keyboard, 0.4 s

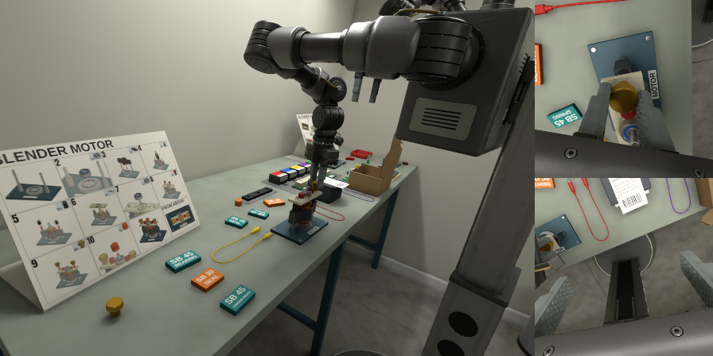R 343 32 1051, 0 100 0, 73 0 69, 110. L 194 301 891, 0 100 0, 49 0 -87, 27. Base. Camera 447, 4 32 95, 99 -11 0

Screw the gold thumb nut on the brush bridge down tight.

L> e47 x27
